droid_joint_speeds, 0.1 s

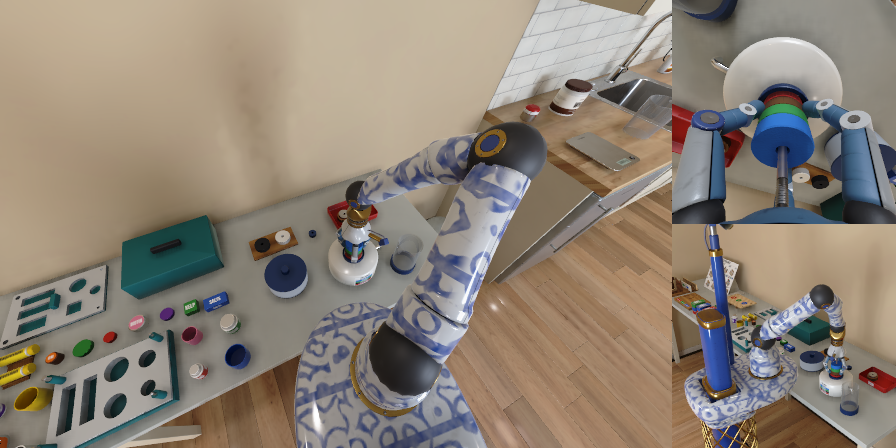R joints 55 46 55 126 -62 42 -56, 421 -55 112, 0 1 -100, -17 98 0, 50, tips 0 -33 146, 27 16 146, -30 18 146. Torso joints 573. Base. Head -17 53. Camera 12 129 829, 58 -17 -80, -29 -96 0

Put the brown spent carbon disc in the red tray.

[0.21, -0.20, 0.30, -0.01, 0.34, 0.18, -0.25, 0.75, 0.000, 0.000, 0.000, 0.000, 0.000, 0.000, 0.000, 0.000, 0.000, 0.000, 0.000, 0.000, 0.00, 0.00, 0.00]
